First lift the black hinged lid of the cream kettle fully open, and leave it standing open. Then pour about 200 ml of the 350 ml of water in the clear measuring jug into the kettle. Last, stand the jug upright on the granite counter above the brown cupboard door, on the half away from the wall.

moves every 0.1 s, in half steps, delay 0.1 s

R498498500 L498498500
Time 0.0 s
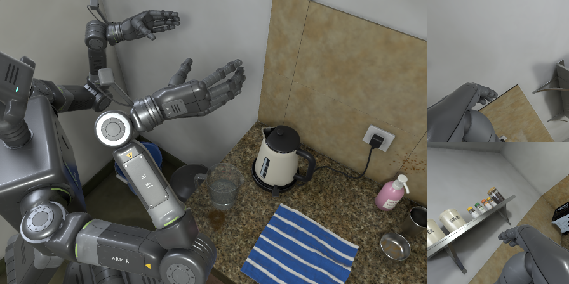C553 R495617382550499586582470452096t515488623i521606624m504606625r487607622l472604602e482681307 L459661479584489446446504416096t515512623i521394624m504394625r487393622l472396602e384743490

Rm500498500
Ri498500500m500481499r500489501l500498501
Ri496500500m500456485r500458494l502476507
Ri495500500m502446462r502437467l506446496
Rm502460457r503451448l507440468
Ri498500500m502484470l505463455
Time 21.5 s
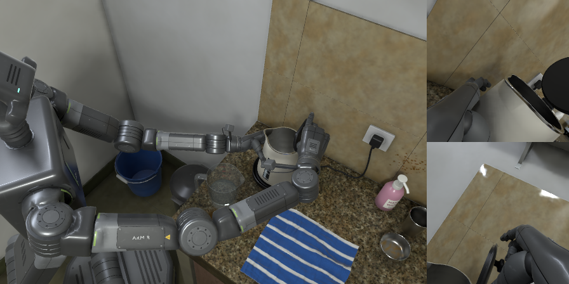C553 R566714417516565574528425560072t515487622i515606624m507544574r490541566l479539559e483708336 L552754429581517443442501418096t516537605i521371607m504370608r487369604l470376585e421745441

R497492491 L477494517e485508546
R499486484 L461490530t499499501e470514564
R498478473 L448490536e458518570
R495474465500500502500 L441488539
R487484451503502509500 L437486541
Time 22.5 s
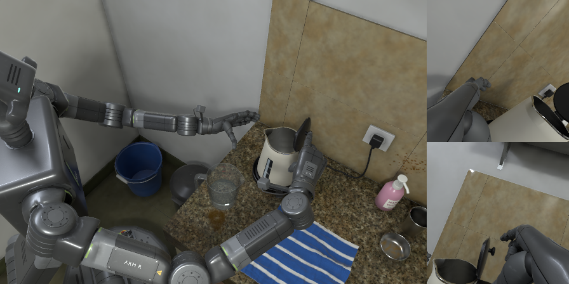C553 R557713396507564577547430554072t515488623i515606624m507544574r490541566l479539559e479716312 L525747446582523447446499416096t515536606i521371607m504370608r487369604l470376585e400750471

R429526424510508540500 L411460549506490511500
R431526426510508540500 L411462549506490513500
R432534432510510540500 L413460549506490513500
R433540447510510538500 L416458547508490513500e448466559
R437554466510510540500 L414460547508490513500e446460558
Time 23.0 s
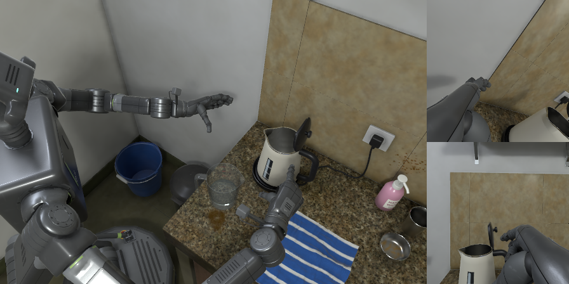C553 R538721377493556582574447542072t515488623i515606624m507544574r490541566l479539559e464719283 L502738458583536456454498411096t515536606i521371607m504370608r487369604l470376585e384746487

R440564482510508540500 L413458549506490513500e445458554
R440572495510508538500 L413460549506490511500e442456547
R441578499510510538500 L415460549506490511500e440450547
R441580501510510540500 L420460546506490511500
R441578501510510540500 L429464539506492511500
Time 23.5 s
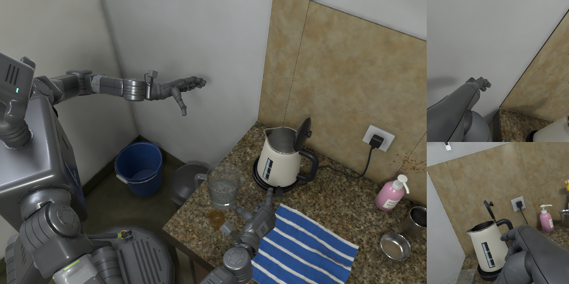C553 R522739373483543588591474531072t515488623i515606624m507544574r490541566l479539559e452720272 L479729470581547466462499407096t515536606i521371607m504370608r487369604l470376585e369735500

R443572501508508536500 L447474530505494509500
R451566500507508532500e469526493 L468484521503496505500
R464550500504506523500e474526498 L486490510502498502500
R478530501504504515500
R492512501
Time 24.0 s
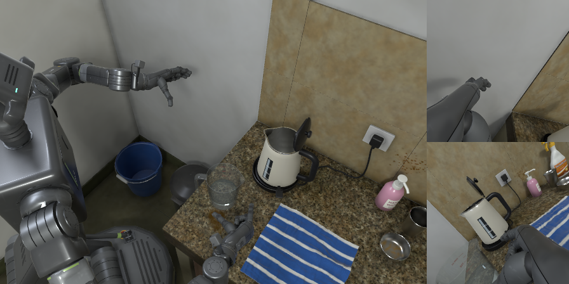C553 R510755373479532592597498523072t515488623i515606624m507544574r490541566l479539559e444726269 L469724476580553471466500406096t515536606i521371607m504370608r487369604l470376585e360726506

R498504502500500502500 L502500502
hold
hold
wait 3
R502500500 L502500502
hold
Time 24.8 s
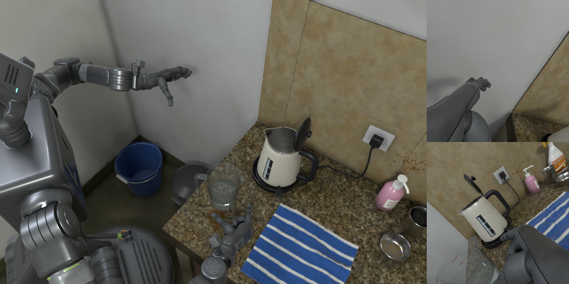C553 R509757373479531593597500522072t515488623i515606624m507544574r490541566l479539559e443726269 L469724476580553471466500406096t515536606i521371607m504370608r487369604l470376585e360726506

hold
hold
Rt500499500i501501500m500500501
Rt500494498i502508497m499504513r500499505l500499501
Rt500485492i504517490m498525533r498509529l501498514
Rt501480487i505520486m497564537r496543547l497519540
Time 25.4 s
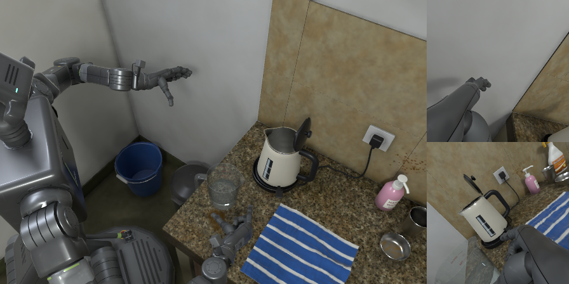C553 R510757373479531593597500522075t515486622i516608623m506544578r490540567l479539560e443727269 L469724476580553471466500406096t515536606i521371607m504370608r487369604l470376585e360726506

Rt500483487m499577519r494580534l492562539
Rt499491491i502509492m500555500r497573510l489582510
Rm500525494r502541493
Rt497499498m500510495r503517492l499525484
Rt500499499r502510494l501509490
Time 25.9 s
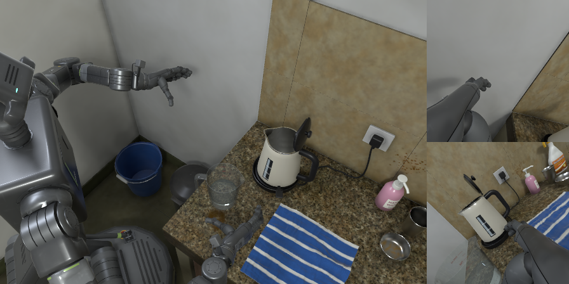C553 R510757373479531593597500522096t515464607i521629608m504625611r485621610l469615594e443727269 L469724476580553471466500406096t515536606i521371607m504370608r487369604l470376585e360726506

R499502504m500503498l500506493
R498504510
R496512524
R494520540500498500500
R492528551
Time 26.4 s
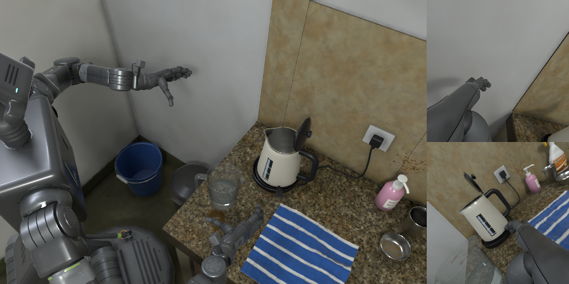C553 R509758376479531593597500523096t515464606i521630607m504630608r487631604l469625583e444728270 L469724476580553471466500406096t515536606i521371607m504370608r487369604l470376585e360726506

R491532557
R491530555500498500500
R490522551
R491516545
R489514541
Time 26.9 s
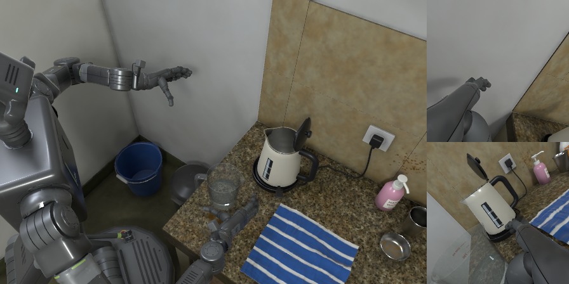C553 R507766389477531592597500525096t515464606i521630607m504630608r487631604l469625583e448735279 L469724476580553471466500406096t515536606i521371607m504370608r487369604l470376585e360726506

R490510537
R490508535
R491506529
R495504517
R496502510
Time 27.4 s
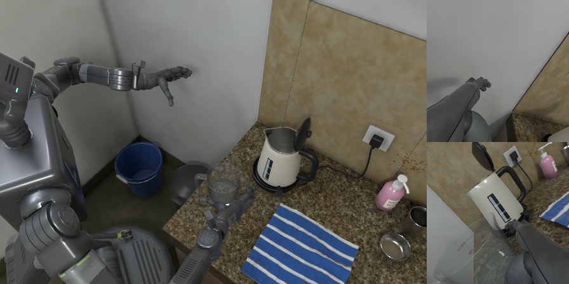C553 R505769399477531592597500524096t515464606i521630607m504630608r487631604l469625583e453737284 L469724476580553471466500406096t515536606i521371607m504370608r487369604l470376585e360726506

hold
hold
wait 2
Rt500503502i500496503m500497502r500497503l501497503
Rt500505505i500494505m500495505r500495505l502496505
hold
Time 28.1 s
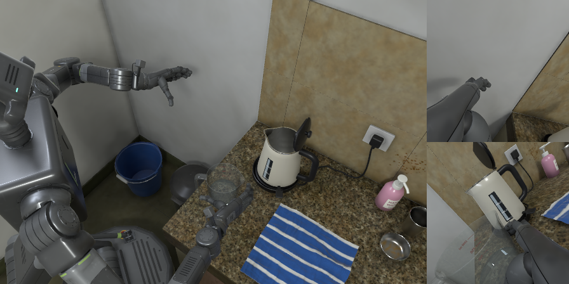C553 R504769401477531592597500524096t515465607i521628609m504629609r487629606l470623585e453737285 L469724476580553471466500406096t515536606i521371607m504370608r487369604l470376585e360726506

Ri500495504m500496504r500495504l501498503
Rt500502502i500495504m500495504r500494504l501496504
Rt500503502i500495504m500495504r500495504l501495505
Rt500503502i500495504m500495504r500495504
Rt500503502i500494504m500495504r500495503l501497503
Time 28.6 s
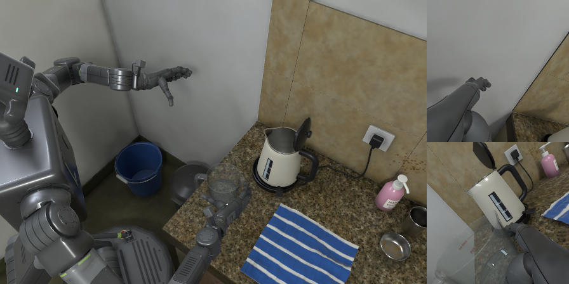C553 R504769400477531592597500524096t515471613i521619616m504621616r488621613l471617592e453737285 L469724476580553471466500406096t515536606i521371607m504370608r487369604l470376585e360726506

Rt500503502i500494504m500494504r500495504l500496503
Rt500503502i501494504m500494504r500495503l500496504
Rt500504502i501494503m500494503r500495503l500496504
Rt500504502i500499500m500494503r500495503l500496503
Rt500505503m500494503r500496503l500496503
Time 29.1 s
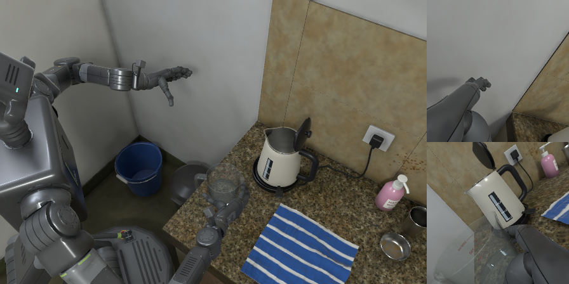C553 R504769400477531592597500524096t515477616i521612621m504612622r488613618l472612597e453737285 L469724476580553471466500406096t515536606i521371607m504370608r487369604l470376585e360726506

Rt500504503m500495503r500496503l500494504
Rt500504503m500495502r500494502l500493504
Rt500504502m500495500r500493501l500495503
Rt501501500m500495500l500495502
Rm500495500r500494500l500495502
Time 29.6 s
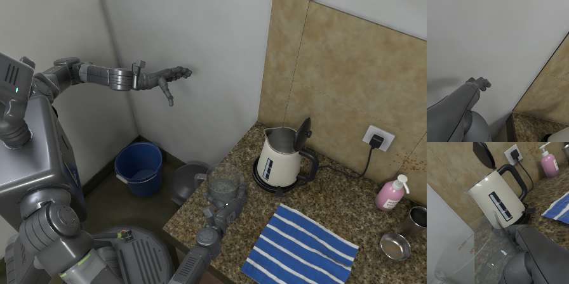C553 R504769400477531592597500524096t514482620i521613620m504603625r488604621l473599605e453737285 L469724476580553471466500406096t515536606i521371607m504370608r487369604l470376585e360726506

Rt500506502i500498501m500499500r500499500l499504498
Rt500519505i500492503m500496500r500501500
Rt500531506i500486504m500493501
Rt501532504i500485504m500490501r500500501
Rm500488501r500497501
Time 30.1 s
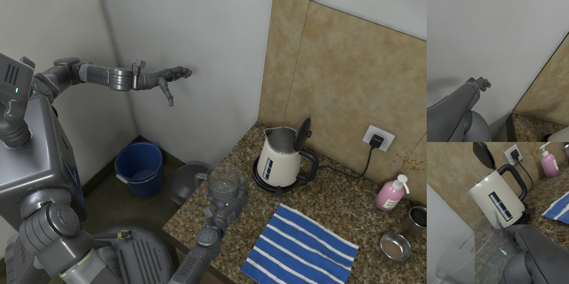C553 R504769400477531592597500524096t515487622i520610621m504603625r488604621l472601604e453737285 L469724476580553471466500406096t515536606i521371607m504370608r487369604l470376585e360726506

Rt500529504m500487501r500492502
Rr500493501
hold
hold
R500496500
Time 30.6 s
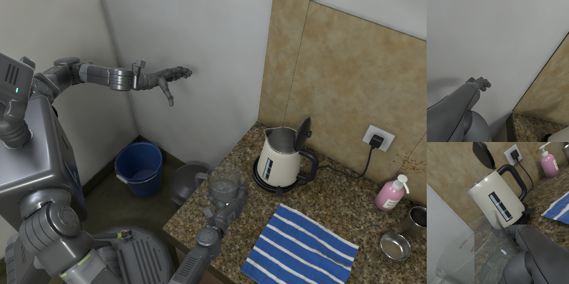C553 R504769400477531592597500524096t515487622i520610620m504603625r487603622l472602604e453737285 L469724476580553471466500406096t515536606i521371607m504370608r487369604l470376585e360726506

R500490500
R502478502500500502500
R503462505
R504446511501498504500t499527503i501485505m501485501r501492502
R505434517501496506500
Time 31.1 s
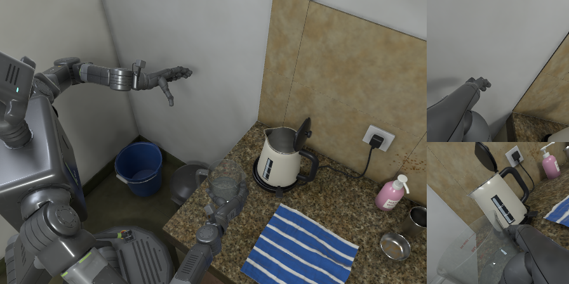C553 R505764401476531592597501525096t514488623i520611620m503605625r487604621l472602604e456732284 L469724476580553471466500406096t515536606i521371607m504370608r487369604l470376585e360726506

R510428526502496512500
R515426531502496514500
R521430534501494518500
R525432536501494522500
R525436536502494525500t500525503i500483506m501484501
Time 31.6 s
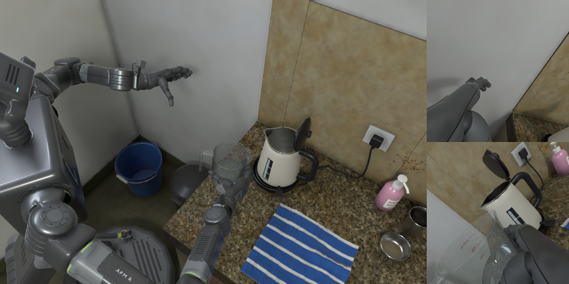C553 R508747409468526591595514529096t514488623i521612620m503605625r487605621l472602604e470712288 L469724476580553471466500406096t515536606i521371607m504370608r487369604l470376585e360726506

R527436537502494527500e531454537
R527442537502494527500e525468536
R525446534502496527500e522476538
R524454530502496527500e517486533
R525460524502496525500i499481506
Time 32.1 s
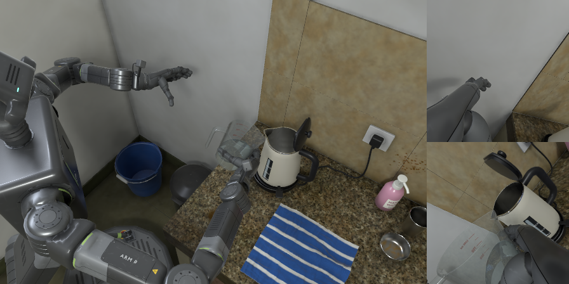C553 R515733419458515590587536534096t513488623i521613620m504605625r487605621l472602604e478701298 L470725476580553471466500406096t515536606i521371607m504370608r487369604l470376585e360726506

R523472520502498525500
R522478516500498524500e508506528
R520484511501498522500
R520486511501498522500
R520488511501498522500t501524503i500480506e507512530
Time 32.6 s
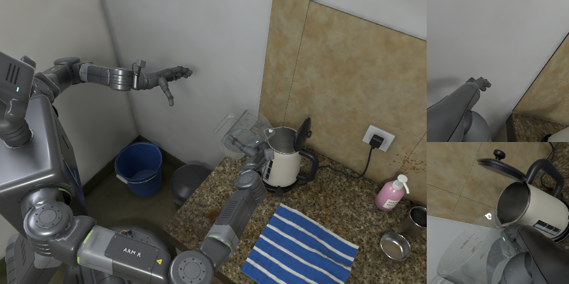C553 R521727423454505589576554537096t513488623i520613620m503605625r487605621l472602604e481702305 L469724476580553471466500406096t515536606i521371607m504370608r487369604l470376585e360726506

R520486511501498522500
R517490509501500520500
R513488508501500516500
R508492503500500510500e501510516
R506494501t500523503m501484501e498514510
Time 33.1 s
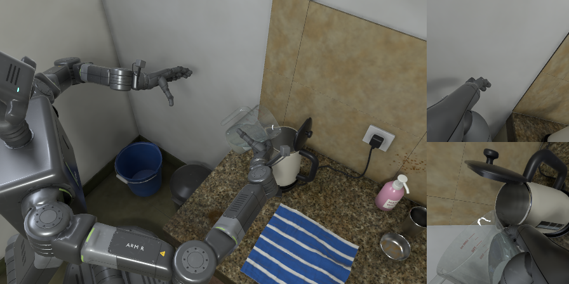C553 R525724426453496588565566538096t514488623i520613620m503605625r487605621l472602604e483703312 L469724476580553471466500406096t515536606i521371607m504370608r487369604l470376585e360726506

hold
hold
hold
L498498498
hold
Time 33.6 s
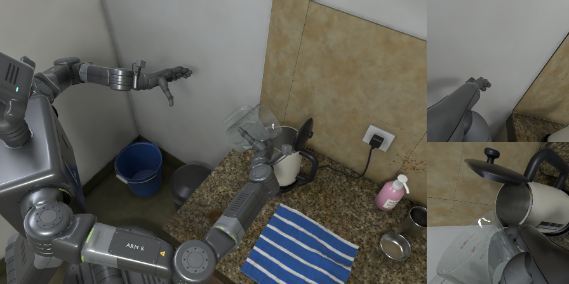C553 R526724427453496588564567538096t514488623i520613620m503605625r487604621l472602604e482705314 L469724476580553471466500406096t515536606i521371607m504370608r487369604l470376585e360726506

Rt499522503r502491502
hold
hold
hold
hold
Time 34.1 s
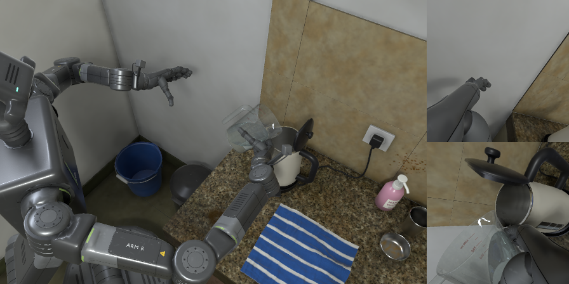C553 R526724427453496588564567538096t514488623i520612620m503605625r488604622l472602604e482705314 L469724476580553471466500406096t515536606i521371607m504370608r487369604l470376585e360726506

hold
hold
hold
hold
hold
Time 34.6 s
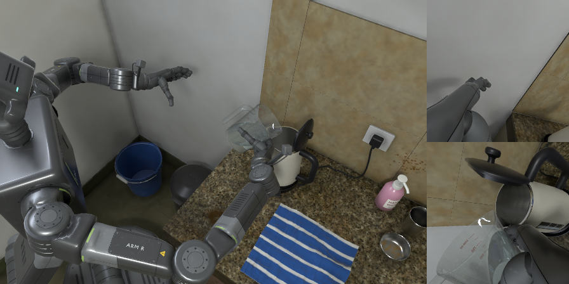C553 R526724427453496588564567538096t514488623i520612620m503605625r488604622l472602604e482705314 L469724476580553471466500406096t515536606i521371607m504370608r487369604l470376585e360726506

R501498496500500500500
hold
hold
hold
hold
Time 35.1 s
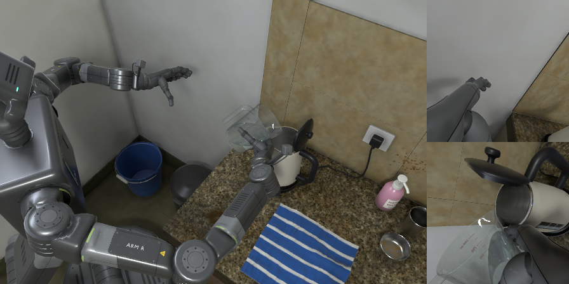C553 R526724427453496588564567538096t514488623i520612620m503605625r488604622l472602604e483705314 L469724476580553471466500406096t515536606i521371607m504370608r487369604l470376585e360726506

hold
hold
hold
hold
hold
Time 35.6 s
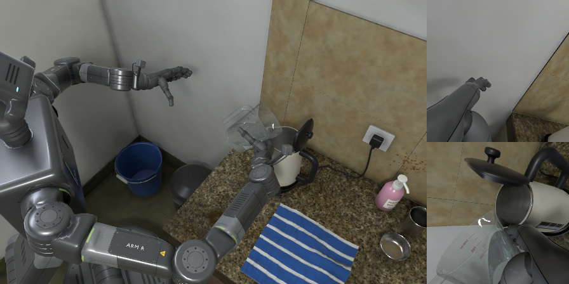C553 R526724427453496588564567538096t514488623i520612620m503605625r488605622l472602604e483705314 L469724476580553471466500406096t515536606i521371607m504370608r487369604l470376585e360726506

Rt499521503i500480506m501483501r501491502
hold
hold
Ri499479506
hold
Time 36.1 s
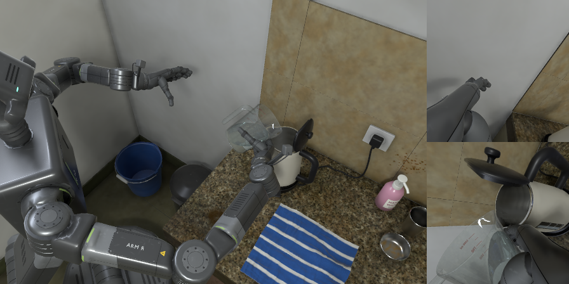C553 R526724427453496588564567538096t514488623i521612620m503605625r487604622l472602604e482705314 L469725476580553471466500406096t515536606i521371607m504370608r487369604l470376585e360726506

hold
hold
hold
hold
hold
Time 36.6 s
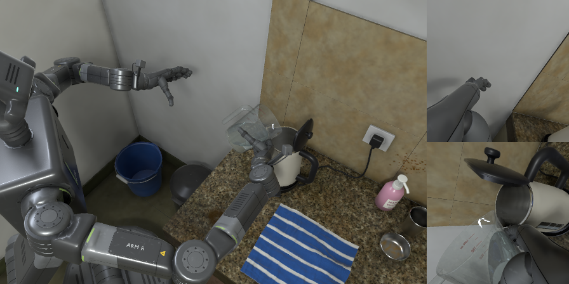C553 R526724427453496588564567538096t514488622i520612620m503605625r487604622l472602604e482705314 L469724476580553471466500406096t515536606i521371607m504370608r487369604l470376585e360726506

hold
hold
hold
hold
hold
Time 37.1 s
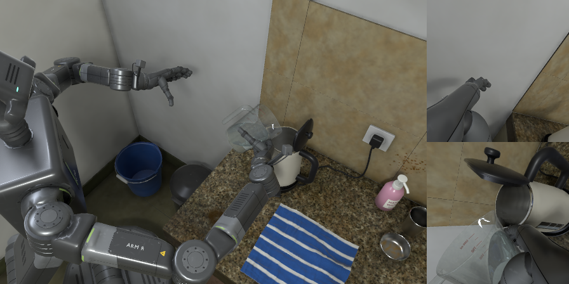C553 R526724427453496588564567538096t514488622i520612620m503605625r487604622l472602604e482705314 L469724476580553471466500406096t515536606i521371607m504370608r487369604l470376585e360726506

hold
hold
R501496496500500502500
R501492496501500504500
R503484496500500510500
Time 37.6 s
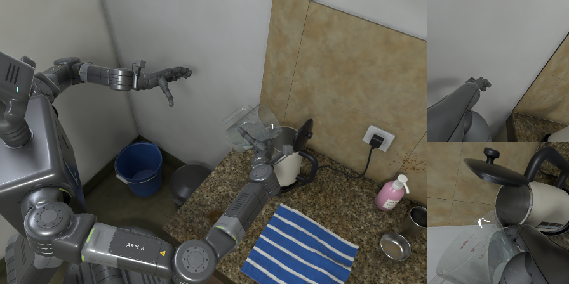C553 R526724427453495588563568538096t514488622i520612620m503605625r487604622l472602604e483705314 L469724476580553471466500406096t515536606i521371607m504370608r487369604l470376585e360726506

R502478498500500514500
R500474498501500516500
R498476500501498518500
R498480500501498516500e502502511
R500484500500500514500e502506511
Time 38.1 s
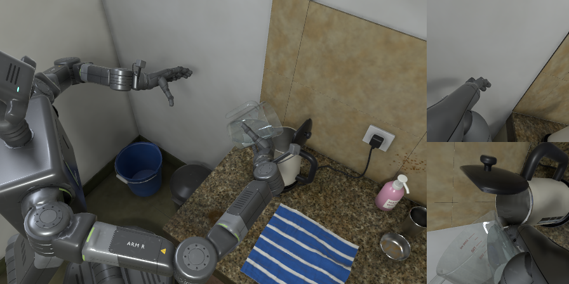C553 R527719427453488588552576538096t514488622i520612620m504605625r487604622l472602604e483703315 L469724476580553471466500406096t515536606i521371607m504370608r487369604l470376585e360726506

R500490498500500514500
R500490498500500512500
R500492498500500510500
R500492498500500512500
R500492498500500512500t499523503i500479506r501492502
